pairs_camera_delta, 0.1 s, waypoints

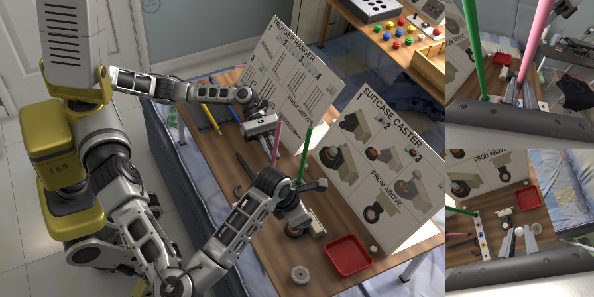R 197 168 1081, 44 45 77, 34 72 -61, 19. L 147 23 1289, 35 88 -33, -93 28 -25, 13. Base. Camera 1455, 0 -65 -76

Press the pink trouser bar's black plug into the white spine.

R: position x=+0 y=+0 z=+0 rotation rx=+0.0 ry=-0.3 rz=-0.2 grip=-19 | L: position x=+30 y=+7 z=+1 grip=-13 | base forward=+0 left=+0 turn_left=+0.0
